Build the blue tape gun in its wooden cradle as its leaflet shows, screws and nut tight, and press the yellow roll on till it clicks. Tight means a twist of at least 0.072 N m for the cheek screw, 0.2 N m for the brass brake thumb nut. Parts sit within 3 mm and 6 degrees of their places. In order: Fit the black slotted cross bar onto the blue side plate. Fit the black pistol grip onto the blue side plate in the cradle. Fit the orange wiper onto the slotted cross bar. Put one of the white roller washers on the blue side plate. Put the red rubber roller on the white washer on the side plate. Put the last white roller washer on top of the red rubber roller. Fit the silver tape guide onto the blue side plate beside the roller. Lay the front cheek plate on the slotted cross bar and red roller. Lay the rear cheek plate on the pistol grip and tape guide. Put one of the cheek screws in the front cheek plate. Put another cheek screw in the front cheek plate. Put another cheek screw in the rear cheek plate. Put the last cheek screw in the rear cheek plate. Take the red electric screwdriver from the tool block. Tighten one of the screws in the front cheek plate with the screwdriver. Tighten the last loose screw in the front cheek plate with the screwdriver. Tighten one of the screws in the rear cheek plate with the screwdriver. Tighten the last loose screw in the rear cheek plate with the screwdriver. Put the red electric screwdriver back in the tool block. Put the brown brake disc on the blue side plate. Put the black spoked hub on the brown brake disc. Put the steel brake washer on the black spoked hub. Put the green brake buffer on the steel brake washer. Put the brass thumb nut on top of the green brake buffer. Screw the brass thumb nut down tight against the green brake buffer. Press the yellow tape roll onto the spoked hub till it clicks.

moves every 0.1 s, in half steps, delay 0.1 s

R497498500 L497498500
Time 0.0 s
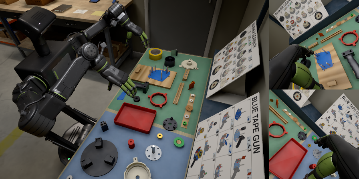C544 R477639391500600500597500476096t515488623i521606624m504606625r487607622l472604602e412617336 L494639483499600500403499524096t515512623i521394624m504394625r487393622l472396602e450626553

R497494500 L497492500
R497482500e500484500 L497480500e501484499
R497464500e500466500 L499464499e500466500
R499452499e500456500 L497452497e501456499
R499446499e501454501 L496446498e502454496
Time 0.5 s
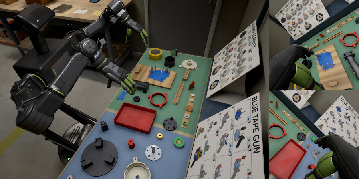C544 R477634391500600500597500476096t515488623i521606624m504606625r487607622l472604602e412613336 L494634484499600500403500524096t515512623i521394624m504394625r487393622l472396602e450622553

R497450500e501456501 L497450500e501456499
R497456500e500458500 L497456500e500458500
R497458500e500460500 L497460500e500460500
R496458498e500462500 L497458500e500460500
R496460498e500462500 L497460500e500462500
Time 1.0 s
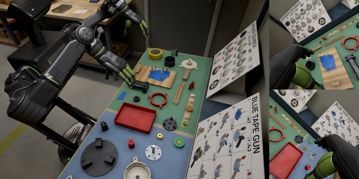C544 R477621391500600500597500476096t515488623i521606624m504606625r487607622l472604602e413601337 L494621483499600500403499524096t515512623i521394624m504394625r487393622l472396602e450610553

R497466500e501466499 L497466500e501466501
R497480500e500474497 L497478500e500474503
hold
hold
hold
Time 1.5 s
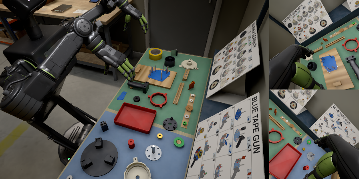C544 R477616391500600500597500476096t515488623i521606624m504606625r487607622l472604602e412593336 L494616484499600500403499523096t515512623i521394624m504394625r487393622l472396602e449602553

hold
R497496500
hold
R497498503503500500500
R494502508510502502500
R492506515517502504500e496502496
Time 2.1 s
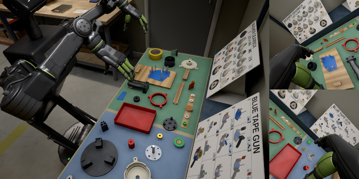C544 R477616391499600501597501476096t515488623i521606624m504606625r487607622l472604602e412593336 L494616484499600500403499524096t515512623i521394624m504394625r487393622l472396602e449603553

R487508522522504504500e492500494
R484508527528506507500e491500492
R481508536536508511500e489502491
R478506541543510512500e489504491
R473504545550514517500e485502489
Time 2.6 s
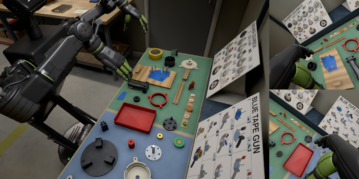C544 R474619399494597524596513473096t515488623i521606624m504606625r487607622l472604602e410594334 L494616484499600500403499524096t515512623i521394624m504394625r487393622l472396602e449603553

R472498549554518522500e484504488
R470488553561522526500e482506486
R468480555566526532500e481506485
R470468553571530538500e478506485
R473454551577534544500e477508483
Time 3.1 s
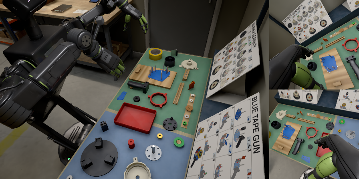C544 R466616415484568572583549473096t515488623i521606624m504606625r487607622l472604602e405595331 L494616484499600500403499524096t515512623i521394624m504394625r487393622l472396602e449602553

R480442544581538551500e477510483
R489430536584540559500e477512483
R501422523588544566500e474512483
R515416508592546573500e475512484
R529416490596546578500e480516486
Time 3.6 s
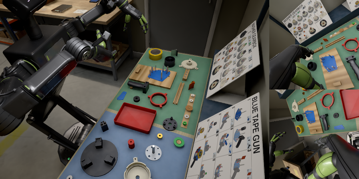C544 R463597428502493600539592506096t515488623i521606624m504606625r487607622l472604602e399597326 L494616483499600500403499523096t515512623i521394624m504394625r487393622l472396602e449603553

R543424470598544584500e482522486
R554440452598544587500e484520488
R560462436598542587500e485520489
R564486424598542587500e488524489
R560512417596540586500
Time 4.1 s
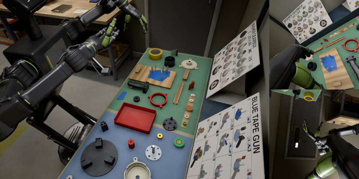C544 R478578417567447551488561579096t515488623i521606624m504606625r487607622l472604602e394601323 L494616483499600500403499524096t515512623i521394624m504394625r487393622l472396602e449603553

R553536412591540585500
R543560413589540585500
R532580418586542582500 L497498500
R516594424582544577500
R501604432576544574500
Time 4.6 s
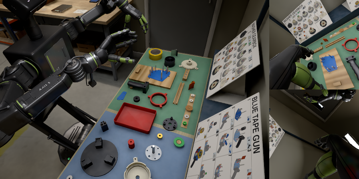C544 R494592392599505490511474596096t515488623i521606624m504606625r487607622l472604602e390606321 L494616483499600500403499524096t515512623i521394624m504394625r487393622l472396602e449603553

R485606441569544572500e486508494
R470606452563544567500e489504497
R458602459556546563500
R451598469549544558500
R446588476541542555500
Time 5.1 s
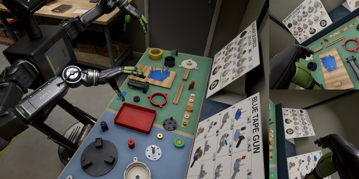C544 R489625376564574480571452551096t515488623i521606624m504606625r487607622l472604602e387610319 L494616483499600500403499524096t515512623i521394624m504394625r487393622l472396602e449603553

R442576480534540550500
R441564485529536544500
R445554490523532538500
R449544494516526534500
R455534495512522529500
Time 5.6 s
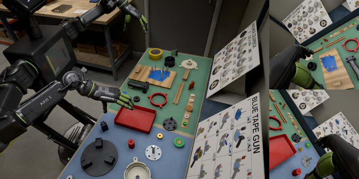C544 R472646371519598493598481508096t515488623i521606624m504606625r487607622l472604602e384612318 L494616483499600500403499524096t515512623i521394624m504394625r487393622l472396602e449603553

R465524497509518522500
R473516497506512516500
R483508499504506510500
hold
hold
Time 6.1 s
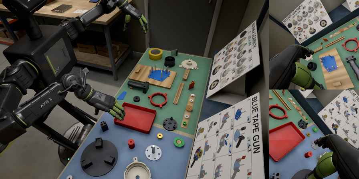C544 R463653370500600500600500493096t515488623i521606624m504606625r487607622l472604602e383612318 L494616483499600500403499524096t515512623i521394624m504394625r487393622l472396602e449603553

hold
hold
hold
R496496501
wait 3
L484510482500514500500
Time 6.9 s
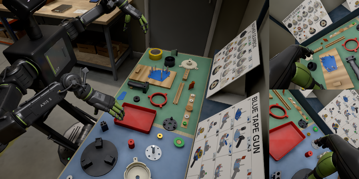C544 R463653370500600500600500493096t515488623i521606624m504606625r487607622l472604602e384612318 L494616483499600500403499524096t515512623i521394624m504394625r487393622l472396602e449603553

L471524461500530500500
L459534445500542500500
L451540436500550500500
L447544432500554500500
L448544429500554500500
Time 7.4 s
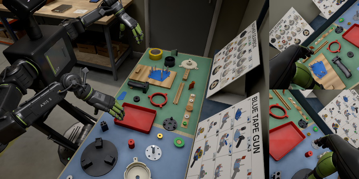C544 R463653370500600500600500493096t515488623i521606624m504606625r487607622l472604602e383612318 L485624470500600501417499555096t515512623i521394624m504394625r487393622l472396602e451606552

L448544429500554500500
L449544430499554501500e523518472
L447542432499554501500e525518467
L447542432499554501500e528520459
L447544432497556500500
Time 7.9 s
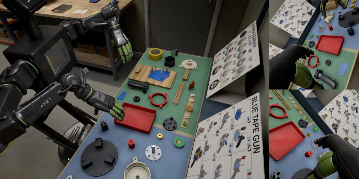C544 R463653370500600500600500493096t515488623i521606624m504606625r487607622l472604602e384612318 L471636451500600501455499589096t515512623i521394624m504394625r487393622l472396602e458611545

L449544430499554499500
L449544430500554500500
L449544430500554500500
L449544430499554501500
L449544433499554501500
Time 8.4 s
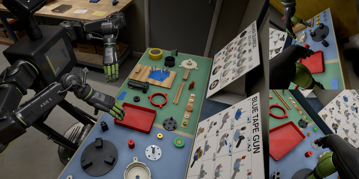C544 R463653370500600500600500493096t515488623i521606624m504606625r487607622l472604602e384612318 L457650429500600501511499599096t515512623i521394624m504394625r487393622l472396602e468621524

L449542433500554500500
L449542433499554499500
L449542433497552500500
L451542436497550500500e499526412
L457536442500546500500
